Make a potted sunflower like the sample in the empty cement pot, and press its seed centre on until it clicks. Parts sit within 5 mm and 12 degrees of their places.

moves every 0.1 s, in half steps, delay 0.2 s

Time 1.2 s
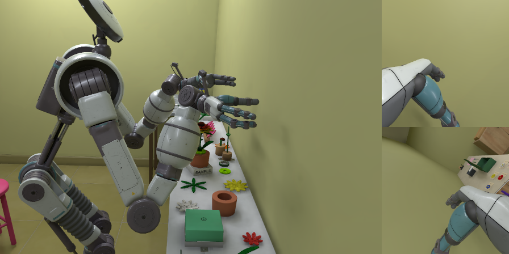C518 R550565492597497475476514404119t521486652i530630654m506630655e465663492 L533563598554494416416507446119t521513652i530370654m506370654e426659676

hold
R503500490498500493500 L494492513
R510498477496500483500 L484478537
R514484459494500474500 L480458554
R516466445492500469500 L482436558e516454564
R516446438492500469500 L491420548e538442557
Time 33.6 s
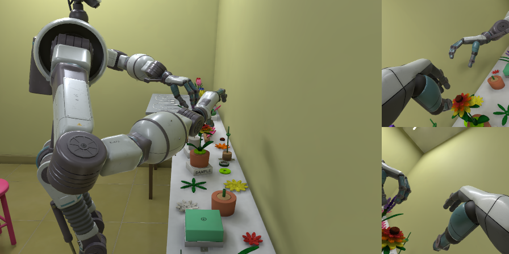C518 R529588566541553574534416542089t522502655i533610655m509614654e436582420 L502592616546584470430555545027t522466653i534419655m509419655e389561737

R528526535480490502500t500508499m500496500e560488522
R526530538480490502500t499500500i500499500m500499500e555506531
R527530539480490502500t500508500i500494500m500494499e545536543
R528538545477488502500t500502500i501500500m500499500e540562558
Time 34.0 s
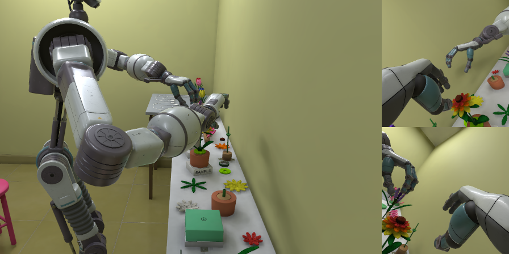C518 R534595575534565568530424558075t522508653i533603655m509604654e451578424 L501592616546584470430555545027t522466653i534419655m509419655e389562737

R532554551473484503500t500504500i500501500e552560568
R537566555469482502500t500502500
R534578553466482503500
R528582547466484503500
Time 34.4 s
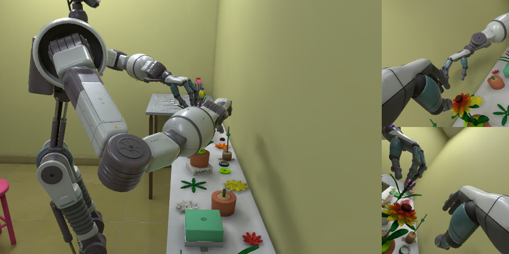C518 R540605585526577558525436573071t522511653i534603655m509602654e461588436 L501592616546584470430555545027t522466653i534419655m509419655e389561737

R520588541466484505500
R517592536466484505500
R515596531467484508500
R512598529467484508500
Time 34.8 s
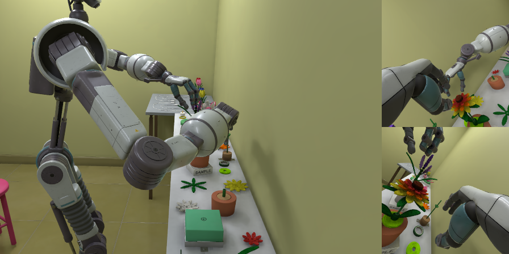C518 R545624594517590540516457589070t522513653i533603655m509603654e474595451 L501592616546584470430555545027t522466653i534419655m509419655e389561737

R511598528467484508500
R509594526468486510500
R506588524470486511500
R506574518474488509500
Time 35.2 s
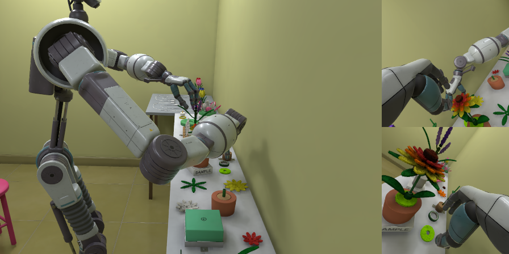C518 R548646599507598519506480598070t522513653i533603655m509603654e483599467 L501592616546584470430555545027t522466653i534419655m509419655e389561737

R504556514480492504500
R502536507487494502500
R500516503
R500504500497500500500
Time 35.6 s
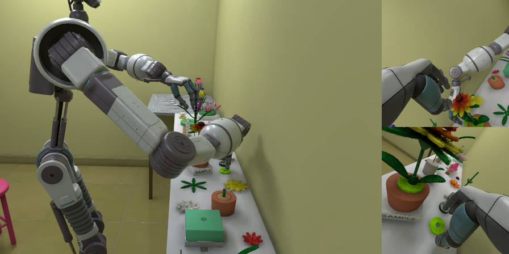C518 R548659602500600504499496600070t522513653i533603655m509603654e489601480 L502592616546584470430555545027t522466653i534419655m509419655e389561737

hold
hold
R499502502
R499506502
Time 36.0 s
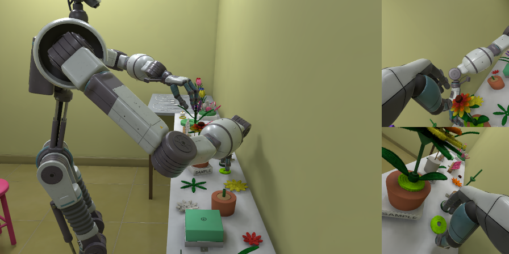C518 R548661602500600501498499600070t522513653i533603655m509603654e490601483 L501592616546584470430555545027t522466653i534419655m509419655e389561737

R499510502
R499512502
R499512502
R499512502
